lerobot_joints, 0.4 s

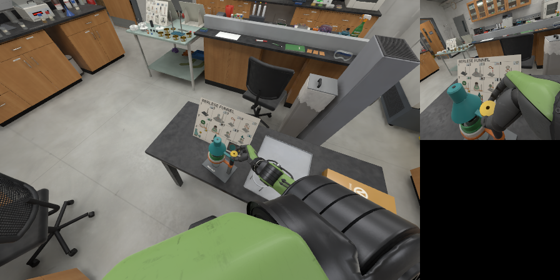R joints -34 39 124 -33 99, 390 -261 270, 49 53 -69, 72 -69 -1, 17, tips 14 25 124, 15 69 125, 6 45 63, -11 43 55. Torso joints 906. Base. Camera 117 -26 890, 53 -20 -83, -35 -94 0
{"j1.pos": -34.4, "j2.pos": 38.6, "j3.pos": 123.7, "j4.pos": -33.2, "j5.pos": 98.9, "grip.pos": 18, "thumb_x.pos": 14.0, "thumb_y.pos": 24.8, "thumb_z.pos": 124.3, "index_x.pos": 14.9, "index_y.pos": 68.7, "index_z.pos": 125.2, "middle_x.pos": 6.4, "middle_y.pos": 45.3, "middle_z.pos": 62.9, "ring_x.pos": -10.7, "ring_y.pos": 43.3, "ring_z.pos": 55.3, "t1.pos": 906.3, "forward.pos": 0.0, "left.pos": 0.0, "turn_left.pos": 0.0}

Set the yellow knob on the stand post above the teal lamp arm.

{"j1.pos": -34.5, "j2.pos": 38.7, "j3.pos": 123.7, "j4.pos": -33.3, "j5.pos": 99.0, "grip.pos": 25, "thumb_x.pos": 14.5, "thumb_y.pos": 20.5, "thumb_z.pos": 124.3, "index_x.pos": 15.2, "index_y.pos": 72.8, "index_z.pos": 125.3, "middle_x.pos": 6.4, "middle_y.pos": 45.4, "middle_z.pos": 62.9, "ring_x.pos": -10.7, "ring_y.pos": 43.3, "ring_z.pos": 55.3, "t1.pos": 906.2, "forward.pos": 0.0, "left.pos": 0.0, "turn_left.pos": 0.0}
